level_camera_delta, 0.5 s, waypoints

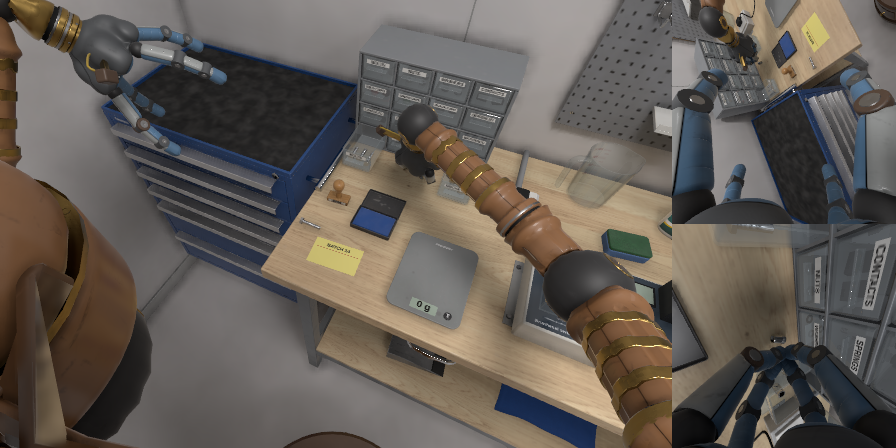R 244 713 745, 28 84 47, 92 -37 12, 0, tips 0 -8 179, 12 2 180, -2 8 179, -15 -1 175. L -288 412 616, 63 73 25, -10 40 -91, 195, tips 0 110 179, 110 0 179, 0 -110 179, -110 0 179. Camera 1668, 0 80 60, 100 0 0

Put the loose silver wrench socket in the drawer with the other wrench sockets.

R506510513506513493515t500490499i507500499m501509500r498501503 L500500500500500500500
